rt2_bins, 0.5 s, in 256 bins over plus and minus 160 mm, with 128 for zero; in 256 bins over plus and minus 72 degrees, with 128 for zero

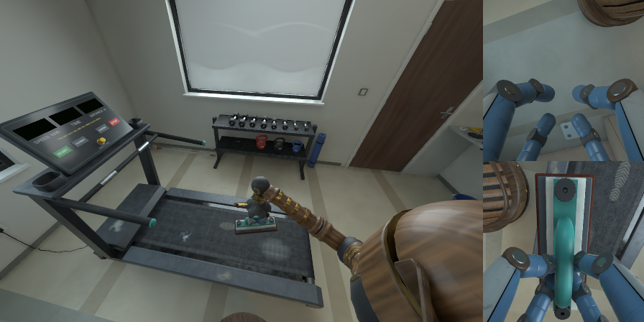R 543 -245 1000, 0 0 -100, 52 -85 0, 4, tips 0 -14 175, 11 0 176, 0 9 175, -8 -2 175. L -7 593 1175, 0 0 -100, 0 -100 0, 40, tips 0 30 179, 30 0 179, 0 -29 179, -30 0 179. Base. Head -17 40. Camera 118 -25 1823, 73 -23 -65, -30 -95 0

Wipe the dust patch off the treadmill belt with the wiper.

0 128 128 128 128 128 128 255 128 128 128 128 128 128 128 128 128 128 128 128 128 128 128 128 128 128 203 128 128 128 128 128 128 128 128 128 128 128 128 144 107 142 128 128
